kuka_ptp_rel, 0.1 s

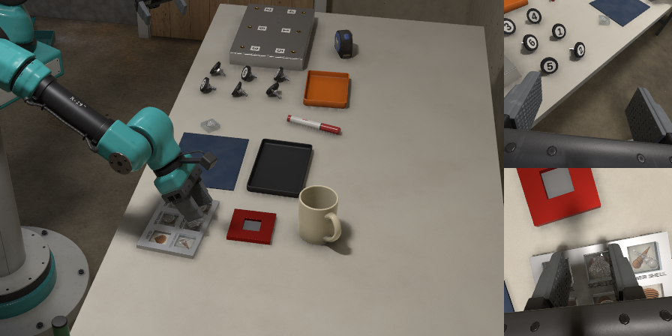R joints -2 67 53 158 -28 -7, 891 -88 49, 53 14 -83, 32 -95 5, 44. L joints 49 16 135 97 51 11, 393 399 147, 84 -37 -41, -42 -91 -4, 94. Camera 1751 -1113 1149, -46 65 -60, 81 59 1

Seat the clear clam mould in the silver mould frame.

R: PTP_REL {A1 -2.01, A2 -0.85, A3 1.99, A4 -5.10, A5 -0.09, A6 9.01}
R: GRIP(51.6)
L: PTP_REL {A1 -0.06, A2 -0.01, A3 0.02, A4 0.04, A5 -0.03, A6 -0.03}
